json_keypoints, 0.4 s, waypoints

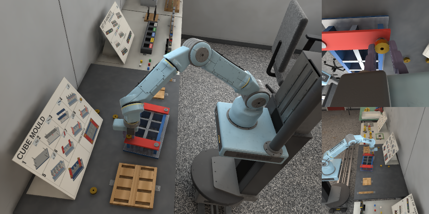R 614 242 96, -1 1 -100, 100 5 -1, 25. Base. Camera 511 857 928, -1 -70 -71, -99 -8 10
{"arm": {"points": [615.1, 241.1, 216.0, 592.0, 240.9, 96.1, 636.9, 243.1, 95.9]}, "base": [0.0, 0.0, 0.000]}

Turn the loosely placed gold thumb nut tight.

{"arm": {"points": [619.7, 252.9, 216.0, 612.1, 260.5, 96.0, 625.4, 245.6, 95.9]}, "base": [0.0, 0.3, 0.000]}
